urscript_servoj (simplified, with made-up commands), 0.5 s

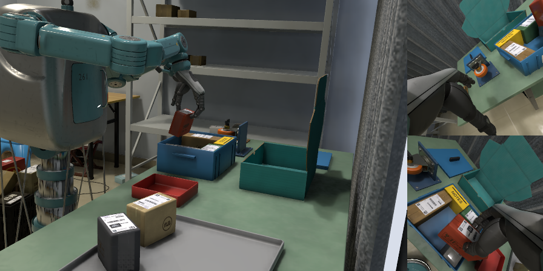R joints 88 -1 -83 87 60 -99 86, 450 71 1001, -27 -4 -96, 96 -6 -27, 37, tips 15 20 124, 21 72 125, 4 72 125. L joints -20 52 35 134 55 -79 18, 361 414 972, 0 0 -100, -100 0 0, 96, tips 15 12 123, 21 -106 124, 4 -106 125. Torso joints 328. Base. Camera 779 -1197 1229, -20 95 -23, 97 22 5
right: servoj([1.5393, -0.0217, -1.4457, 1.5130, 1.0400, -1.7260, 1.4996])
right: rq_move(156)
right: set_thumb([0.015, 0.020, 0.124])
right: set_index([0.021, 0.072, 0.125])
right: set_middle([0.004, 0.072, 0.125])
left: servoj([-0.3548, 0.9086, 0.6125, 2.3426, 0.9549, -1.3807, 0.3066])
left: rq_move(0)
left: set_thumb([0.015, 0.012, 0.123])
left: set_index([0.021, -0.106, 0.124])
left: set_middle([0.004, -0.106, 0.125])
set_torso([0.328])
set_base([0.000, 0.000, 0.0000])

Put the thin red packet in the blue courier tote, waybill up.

right: servoj([1.5970, -0.2189, -1.5233, 1.2860, 1.1266, -1.6852, 1.6189])
right: rq_move(196)
right: set_thumb([0.016, 0.033, 0.122])
right: set_index([0.021, 0.064, 0.123])
right: set_middle([0.004, 0.067, 0.124])
left: servoj([-0.3562, 0.9068, 0.6147, 2.3421, 0.9563, -1.3793, 0.3043])
